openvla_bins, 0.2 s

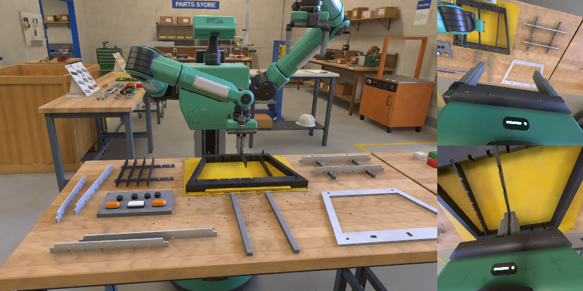R 86 19 1184, -1 95 31, -99 2 -10, 3. L 293 -320 1019, -1 94 34, 99 -2 10, 110. Base. Camera 509, 1 -94 -34

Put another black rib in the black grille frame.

159 131 130 127 127 128 0 128 128 128 128 128 128 255 128 128 128
